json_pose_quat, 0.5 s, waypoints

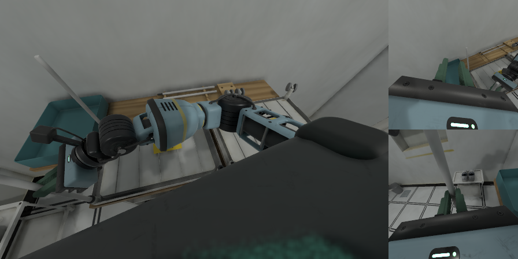R 351 257 213, -8 93 -35, 100 9 0, 12. L 397 407 558, 87 -37 -34, -49 -75 -43, 26. Base. Head -23 54. Camera 160 -29 525, 54 -23 -81, -39 -92 0
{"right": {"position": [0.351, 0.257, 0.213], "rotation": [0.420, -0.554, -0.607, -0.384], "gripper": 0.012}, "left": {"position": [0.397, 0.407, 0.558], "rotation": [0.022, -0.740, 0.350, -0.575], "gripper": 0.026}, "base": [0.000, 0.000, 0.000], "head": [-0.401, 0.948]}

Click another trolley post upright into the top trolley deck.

{"right": {"position": [0.352, 0.258, 0.195], "rotation": [0.417, -0.557, -0.609, -0.380], "gripper": 0.000}, "left": {"position": [0.398, 0.408, 0.557], "rotation": [0.022, -0.740, 0.349, -0.574]}}
